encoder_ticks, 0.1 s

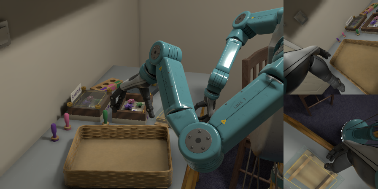R joints 77 45 -124 111 34 -53 -86, 417 -244 816, 81 0 -58, -58 0 -81, 16, tips 15 31 124, 24 62 126, 7 63 125. L joints 44 43 -32 123 37 -98 45, 478 233 1056, 0 0 -100, -100 0 0, 96, tips 15 12 123, 21 -106 124, 4 -106 125. Torso joints 377. Base. Camera 68 1084 1547, 37 -83 -42, -91 -41 -1
2919,2563,641,3308,2437,1442,1064,16,15,31,124,24,62,126,7,63,125,2552,2533,1679,3449,2470,937,2560,96,15,12,123,21,-106,124,4,-106,125,377,0,0,2048

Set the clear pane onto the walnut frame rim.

2919,2552,638,3282,2448,1459,1057,16,16,31,124,24,63,125,7,63,125,2551,2533,1679,3449,2470,938,2560,96,15,12,123,21,-106,124,4,-106,125,377,0,0,2048
